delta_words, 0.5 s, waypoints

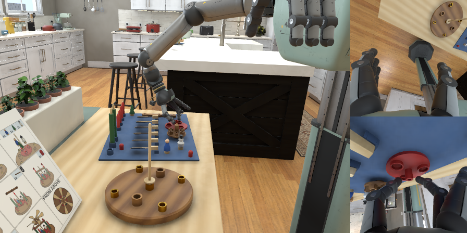R 18 446 1213, 50 83 -24, 51 -6 86, 29, tips 0 -24 144, 23 103 129, 0 23 147, -23 103 129. L 153 14 438, 0 100 0, -27 0 96, 126, tips 0 76 145, 23 -74 147, 0 -74 147, -23 -74 147. Base. Camera 493, 1 34 94, 100 -3 0

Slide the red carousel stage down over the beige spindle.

R down 3 away 1 tipaway 0 close 3t500501500i500500500m500497499r500500500 L right 0 tipaway 0 B500500500
